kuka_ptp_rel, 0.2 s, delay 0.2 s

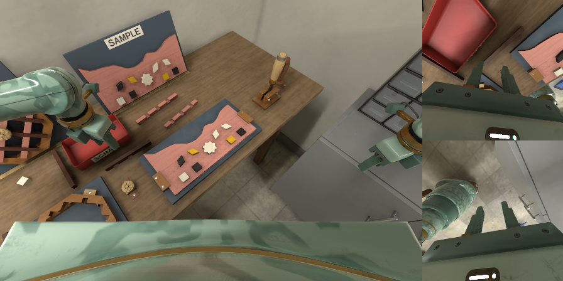R joints 86 90 -108 121 100 -82 39, 302 -431 113, -1 0 -100, 30 -95 -1, 38. L joints 69 66 -86 120 100 -94 66, 367 299 113, 1 -1 -100, -30 -95 0, 38. Torso joints 426. Base. Head 0 60. Camera 105 0 586, 50 0 -87, 0 -100 0

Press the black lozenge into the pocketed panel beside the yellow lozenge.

END
